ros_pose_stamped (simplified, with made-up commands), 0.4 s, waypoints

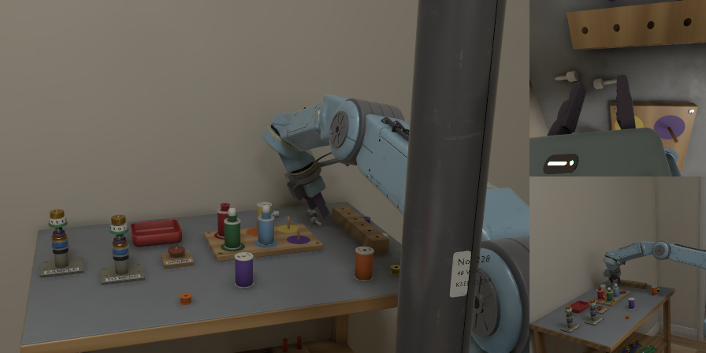R 791 -65 843, 7 -45 -89, -99 -15 0, 43. Base. Camera -416 413 1297, 92 -27 -28, -28 -96 0
pose: {position: {x: 0.7908, y: -0.0646, z: 0.8433}, orientation: {x: 0.736, y: -0.636, z: 0.177, w: 0.153}}
gripper: {position: 0.0428}
base: {forward: 0.0000, left: 0.0000, turn_left: 0.000}

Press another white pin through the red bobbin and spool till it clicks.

pose: {position: {x: 0.7927, y: -0.0631, z: 0.8249}, orientation: {x: 0.736, y: -0.635, z: 0.178, w: 0.153}}
gripper: {position: 0.0422}
